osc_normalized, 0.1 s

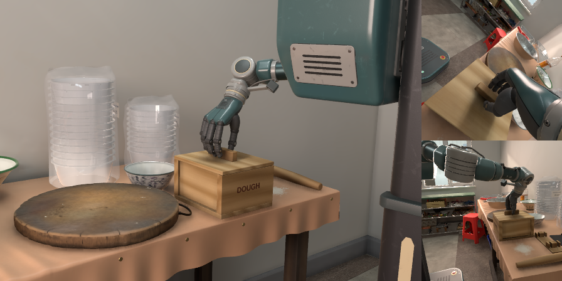R 513 -239 141, -1 0 -100, -2 100 0, 33, tips 15 23 124, 21 71 125, 4 70 125, -13 69 122, -28 68 110. Base. Camera -353 757 446, 66 -72 -21, -73 -68 2

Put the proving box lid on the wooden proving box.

[0.000, 0.000, 0.000, 0.000, 0.000, 0.000, -0.04, 0.000, 0.000, 0.000, 0.000, 0.000, 0.000, 0.000, 0.006, 0.000, -0.006, 0.025, 0.000, 0.014, 0.003, 0.001, 0.000, 0.000, 0.000]
